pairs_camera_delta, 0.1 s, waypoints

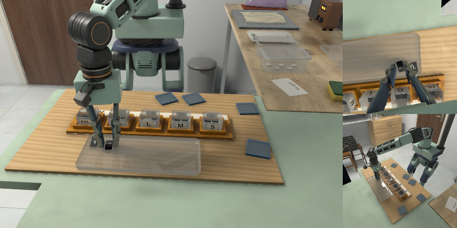R -164 64 716, 0 83 56, -100 4 -6, 25. Base. Camera 492, 0 -83 -56

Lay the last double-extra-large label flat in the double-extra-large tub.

position x=+0 y=-1 z=-1 rotation rx=+0.0 ry=+0.0 rz=+0.0 grip=-16 | base forward=+0 left=+0 turn_left=+0.0
